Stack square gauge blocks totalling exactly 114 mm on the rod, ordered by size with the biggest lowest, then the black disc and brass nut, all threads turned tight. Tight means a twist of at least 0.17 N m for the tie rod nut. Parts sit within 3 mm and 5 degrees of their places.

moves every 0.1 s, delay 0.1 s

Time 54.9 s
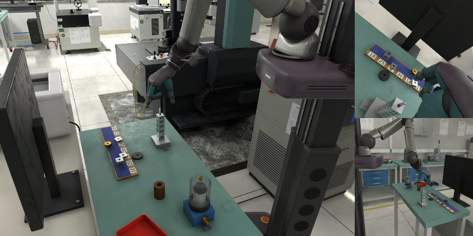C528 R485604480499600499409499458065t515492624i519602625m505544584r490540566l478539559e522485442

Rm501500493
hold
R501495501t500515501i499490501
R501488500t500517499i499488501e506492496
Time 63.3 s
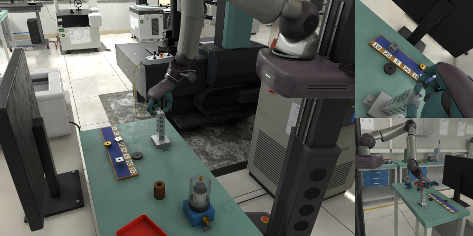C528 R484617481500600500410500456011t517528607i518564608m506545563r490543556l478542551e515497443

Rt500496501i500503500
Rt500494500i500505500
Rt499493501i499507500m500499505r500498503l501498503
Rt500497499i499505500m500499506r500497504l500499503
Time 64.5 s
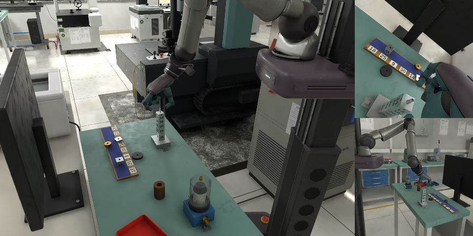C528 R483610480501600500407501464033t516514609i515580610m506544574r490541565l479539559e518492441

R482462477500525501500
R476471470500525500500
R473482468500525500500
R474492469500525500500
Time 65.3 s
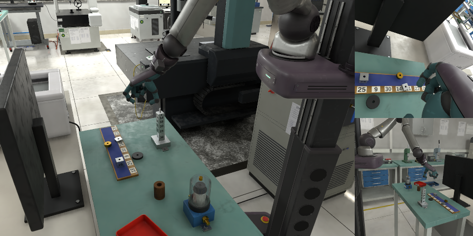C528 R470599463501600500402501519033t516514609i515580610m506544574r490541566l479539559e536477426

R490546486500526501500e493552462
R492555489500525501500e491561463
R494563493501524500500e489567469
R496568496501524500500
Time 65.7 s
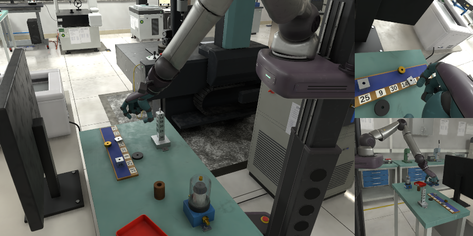C528 R466615458501600499412501547033t516514609i515580610m506544574r490541566l479539559e534491415

R498569499501523501500
R500567500500524501500
R502558501500521501500e481543510
R502545501500517501500e483532513
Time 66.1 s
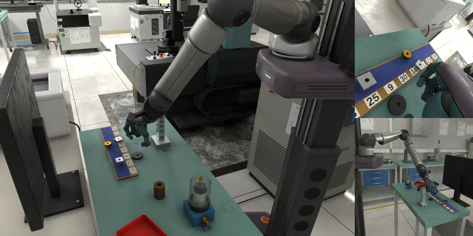C528 R465637457500600500427500568033t516514609i515580610m506544574r490541566l479539559e530512410

R501529501500511501500e488520511
R501514501500506500500e494510506
R501505501
hold
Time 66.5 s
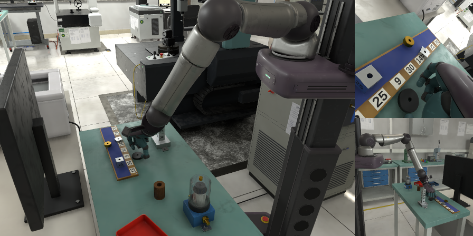C528 R465647457500600500436500577033t516514609i515580610m506544574r490541566l479539559e525520413

hold
hold
R501503501
R501506501
R501509501
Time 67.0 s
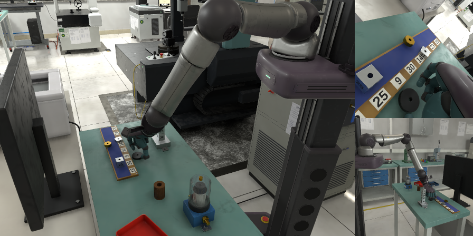C528 R465647457500600500437500577033t516514609i515580610m506544574r490541566l479539559e525521414

R500510501t501505498i501494498
R500509501t502512498i502488498
R500506501t501512498
Rt501507499i501494500
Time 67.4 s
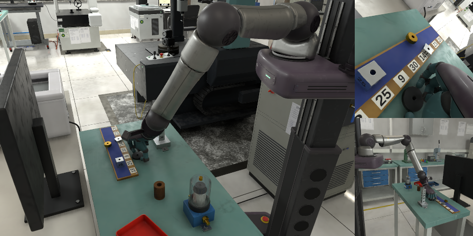C528 R465650457500600500437500577026t516518607i516574608m506544574r490541566l479539559e524524414

R502503500t499499499i500499499
Rt499501499i500496499m500500498r500500498l500500499
R502501500t500504498i501494498m500500497r500500497l501500497
R502493500m500500497
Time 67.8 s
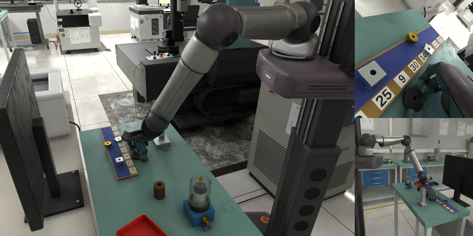C528 R465651457500600500437500577023t517520606i517572607m506544574r490541566l478539559e524524414

R502483501500498500500t501506499i501493499m500500497r500500497l501501497
R503470504500491500500t500506499m500500497r500500497l501501497
R505461507500484500500
R510455513500478500500m500500497r500500497l500500498
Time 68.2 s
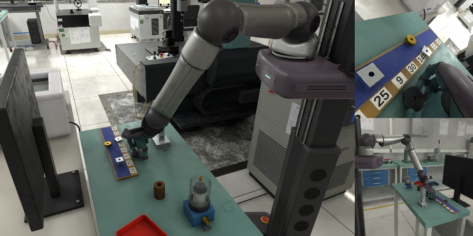C528 R465647457500600500434500576022t517521607i517571608m506544570r490541562l479540555e525521413

R514451520500476500500m500500497l500500498
R519447528500475500500e534509465
R523444534499475500500m500500497r500501498l500501498e526512474
R526443539499477500500e513509488
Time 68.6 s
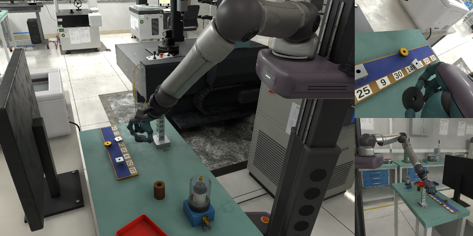C528 R469632463500600501417500556022t517521607i517571608m506544566r490540559l479540553e535519403

R527444541499478501500e502504498
R525450539499478501500m500501498r499501498l500501499
R523459534500477501500
R517473524500479500500
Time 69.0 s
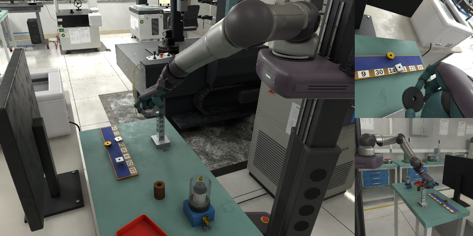C528 R477614476500600500406500533022t517521607i517571608m507544564r490541557l479541551e538521400

R511485515500482500500
hold
R503498504499494500500
hold
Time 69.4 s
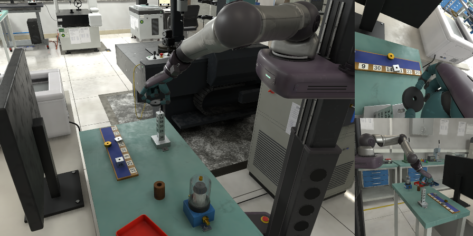C528 R481607482500600501401500513022t517521607i517571608m506545563r490542556l478542551e533522404

hold
hold
hold
R506500498
R512502496
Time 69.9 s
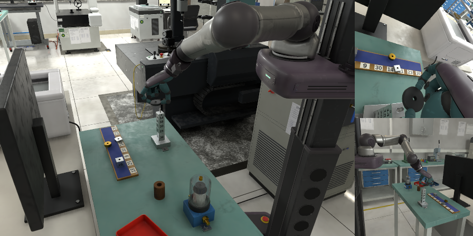C528 R481607482500600500401500511022t517521607i517571608m506545563r490542556l478542551e532523405

R514506495
R512510496
R507510499
R503509502
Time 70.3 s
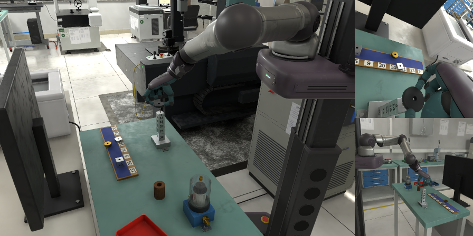C528 R484609481500600500401500511022t517521607i517571608m506545563r490542556l478542551e534524404

R501507502
R501506502
hold
hold
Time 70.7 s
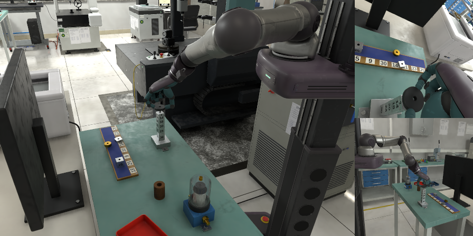C528 R485612481500600500401500511022t517521607i517571608m506545563r490542556l478542551e534526404

hold
hold
R501502501
R501505501
R501508501
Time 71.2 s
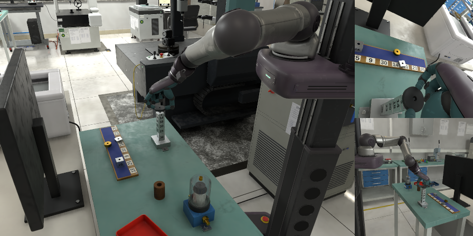C528 R485613481500600500401500511022t517521607i517571608m506545563r490542556l478542551e534526404

R501508501
R501507501
R501505501t500504499i501495498r500501500
Rt500501500i500498500
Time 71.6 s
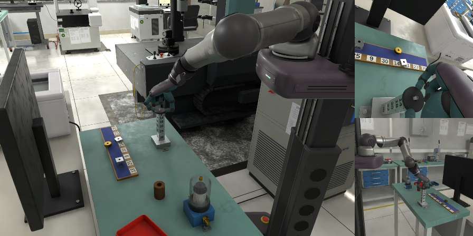C528 R485615481500600500401500511022t517521607i517571608m506545563r490542556l478542551e533528404

Rt500499500i500501500r500499500
Rt499497500i499503500r500499500
Rt498495501i500505500
Rt498492502i499508501m500499505r500500503l500499504
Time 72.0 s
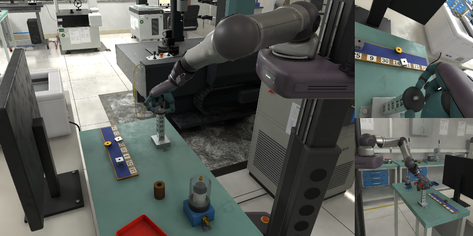C528 R485616481500600500401500511025t517519607i516573608m506545563r490541556l478542551e533529404

Rt499496501i499506501m500498507r500499504l500499503
Ri499503501m500499509r500499507l501498506
Rm500500506l500499503
Rm500501504r500500504l500500503
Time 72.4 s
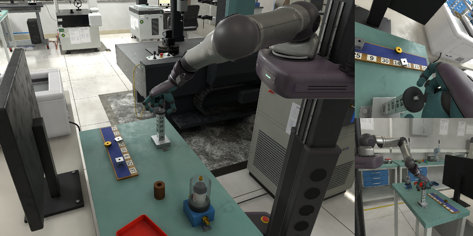C528 R485616481500600500401500511033t515514608i515580609m507543571r490540562l478540556e533529404

Rm500500502r500500502l500500502
R501495501m500500502r500500502
R501488501r500500502
R501477500l501500501
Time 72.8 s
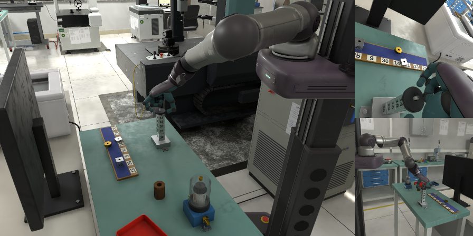C528 R485615481500600500401500511032t515514608i515580609m506543574r490540565l478539558e533529404

R501469501
R502469501
R502476501l500500501
R501485501
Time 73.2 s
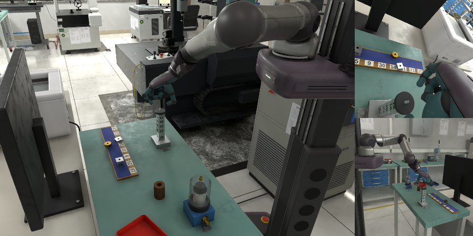C528 R485606481500600500401500511033t515514608i515580609m506543574r490540566l479540559e534522404

hold
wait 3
Rt500500501i500500502
Rt501496507i501506509m499501511
Rt503488514i502516515m498509532
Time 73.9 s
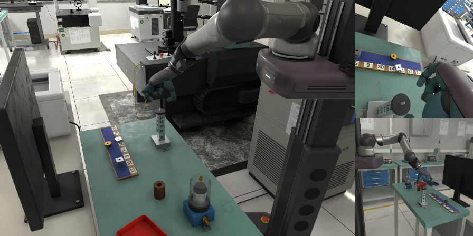C528 R485604481500600500401500511033t515514608i515580610m506543574r490540566l478539560e535519403

Rt499479514i506522512m499537547
Rt498480508i507518506m500560539
Rt499487502i506509501m501547520
Rt500494499i503503500m502531503
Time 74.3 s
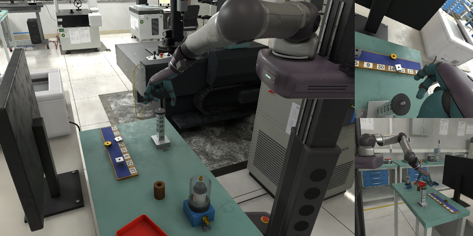C528 R485604481500600500401500511079t515495624i520603624m505574622r490540566l478539560e535519403

Rt500497499m501512499
hold
hold
Rt500499500
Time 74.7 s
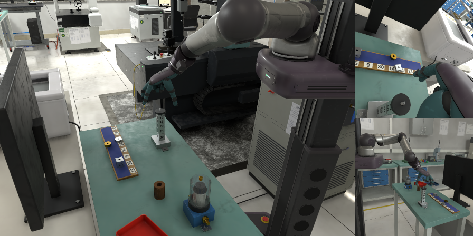C528 R485604481500600500401500511096t515488623i523606624m506606625r490540566l478539560e535519403

hold
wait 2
R501492501t500517502i500488501m500488500e503497496
R499483501
R487475498500498500500t500515501i500487500m500488500
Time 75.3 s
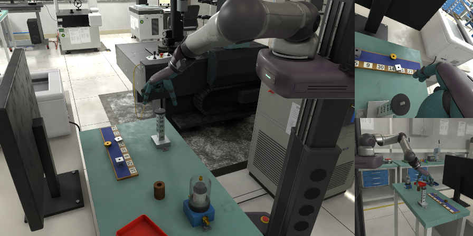C528 R485603481500600500401500511089t515495625i523599626m506600625r490540566l478539560e535519403

R473474496500496500500t500509500i501490500m500488500
R457490493500495500500t500510499i501488500m500488500
R447511491500495500500t500513500i500488500m500488500e488511509
R444531490500496500500t500511500i500489500m500488500
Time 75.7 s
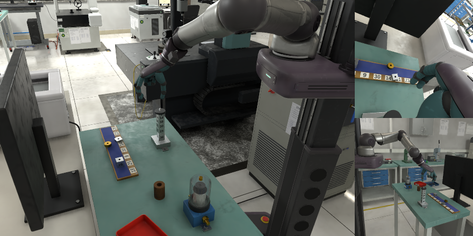C528 R475597479500600500400500507059t515510624i524584626m506585625r490540566l478539560e535514404

R444542490500496501500t500510500i500489500m500488500
R446547490500497501500t500501500i500498500m500499500
R448551490t500506499i499496499m500497499r500500498l501500498e481537518
R449553491500498501500t500499500i500499500m500499500r500499500l501500500
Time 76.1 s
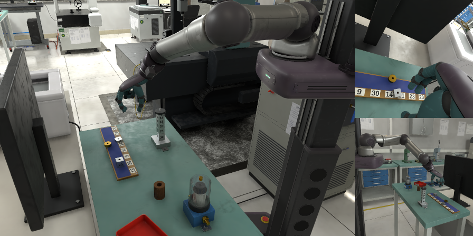C528 R457610475500600500400500503040t515519625i524574626m506576625r490540566l478539560e529522409

R451554492500498501500t500504499i500495499m500495499r500500499l500500499
R455555492500497501500t500501500i500498500m500497500r500500501l500500501
R460553493500497501500t500504500i500499500m500499500e486539527
R472545495500497501500t500498501i500502501m500501501e490534523
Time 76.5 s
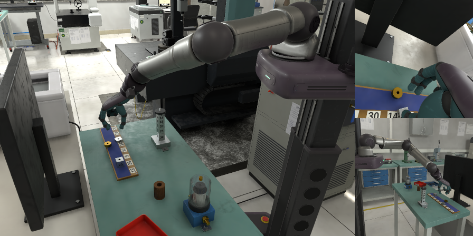C528 R441627471500600500400500500034t515522624i524571625m506572625r490540566l479539559e522534416

R483534497t500503500i500499500m500498500e494528517
R493521499500498501500t500499500i500499500m500499500
Ri500499500
hold
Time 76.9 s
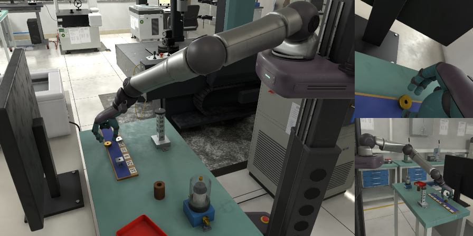C528 R434638470500600500400500497032t515523624i524571625m506571625r490540566l479539559e520544423

hold
hold
R501503501
R501507501
R501510501
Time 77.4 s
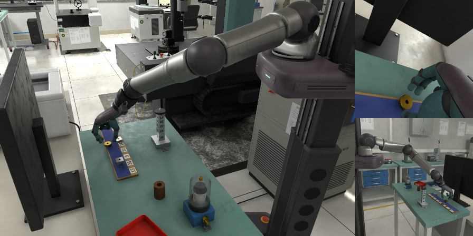C528 R434639470500600501400500497033t515522624i524571625m506571625r490540566l479539559e520545423

R501510501t500506500i500495500m500495500
R501508501t500510500m500490500
R501506501t500505500i500495500m500495500
Rt500504500i500495500m500495500
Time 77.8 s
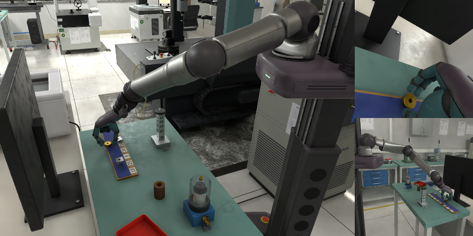C528 R434642470500600501400500497025t515527624i524568626m506567625r490540566l479539559e520547424

Rt500501500i500499500m500499500
R501500501t501509498i499496499m500496499r500500499l500500499
R501499501t502517495i499493498m500493497r500500497l500500497
R501492501t502521493i499491497m500491496l501500497
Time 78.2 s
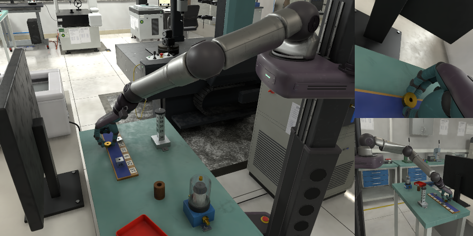C528 R434643470500600501400500497020t515529625i524565626m506564625r490540566l479539559e519547424

R501482501500498500500t502519493r500500497
R501465501500494500500t501519493i499489496m499490496r500500497l501501498
R502450501499489500500t501519493i498488496l500500498e499474494
R505437502499485500500t502522492i498487496m499489495r500500497l500500498e498467495
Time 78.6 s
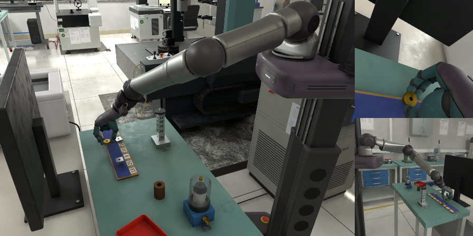C528 R434639470500600501400500494017t516532624i524565625m506563625r490540562l479540556e519544423

R509430503500483500500t503525491i498486496m500488495r500500497l500500498e498464496
R515429504500481500500t503526490i498485496l500501498e498460497
R523431505500479499500r500501497l500501498
R533438506500477499500t503525490i497486495l500501498e500464500
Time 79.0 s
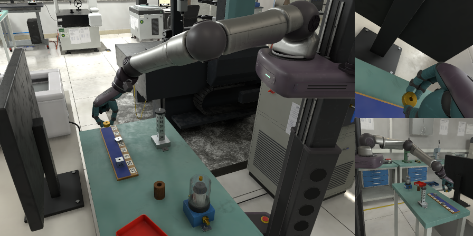C528 R436618471499600501403499477017t515531624i525565625m506562625r490540559l479540553e519533421

R542446509499475499500t503523492i497487496m499490496e500470502
R553459511499475500500t502521493i498488496r500501499e501477501
R561472513499476500500t502519494i498489497m500491497l500501499e500485502
R567484514500478500500t502518494i498490497m500492497r500501499e500489502
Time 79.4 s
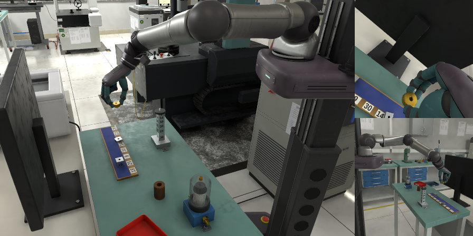C528 R448599473500600501412500452017t515531624i524565626m505562625r490541557l478541552e519522421

R570493514500481499500t502517494m500493497r499501499e499495503
R569503514500481499500t502516495i499491497r499501499e497504504
R564511513499480499500m500494497e494511507
R548517510499481499500t501517495i499490497m500493497r500501500e492516511
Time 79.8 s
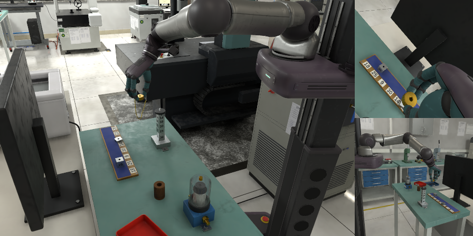C528 R467596477499600501424500435017t515531624i523565626m506562625r490542556l478542551e520519421

R531518507499484499500t501518494e492516512
R516514504t501519494i498489497m500492497
R507507503500495500500
R503503501500498500500
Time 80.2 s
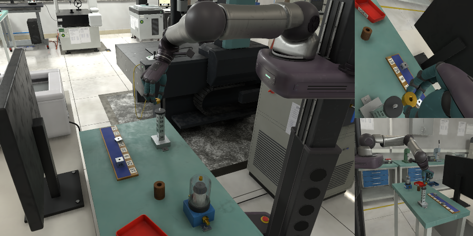C528 R482601480500600500439500421017t515531624i524565625m506562625r490543556l478542551e518524424

hold
hold
Rt502518495i498490497
hold
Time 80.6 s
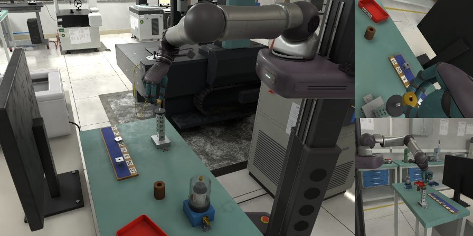C528 R482602480500600500441500420017t515531624i524565626m506562625r490543556l478542551e517525424

R502499501
R505501502t502516495i499490497m500493497
R508504502t501515495i499491497m500494498
R508507502t501514495
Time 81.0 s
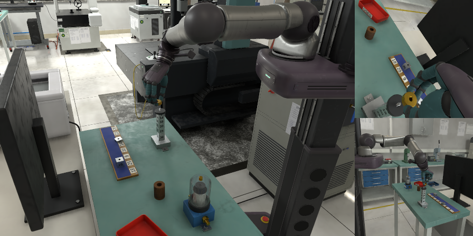C528 R483602480500600500441500420017t515531624i524565626m506562625r490543556l478542551e517525424

R506509502
R503509502
R501508501t502517495i498490497m500493497
R500508501t502520494i498489497m500492497
